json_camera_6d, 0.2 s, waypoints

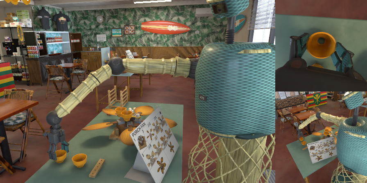R -471 374 1192, 2 96 27, 44 -25 86, 80. Base. Camera 1491, -2 -96 -27
{"arm": {"position": [-0.471, 0.374, 1.192], "rotation": [-0.897, -0.103, 0.431, 0.443, -0.247, 0.862], "gripper": 0.080}, "base": [0.000, 0.000, 0.000]}

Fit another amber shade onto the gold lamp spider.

{"arm": {"position": [-0.471, 0.375, 1.192], "rotation": [-0.897, -0.105, 0.430, 0.442, -0.247, 0.862], "gripper": 0.077}, "base": [0.000, 0.000, 0.000]}
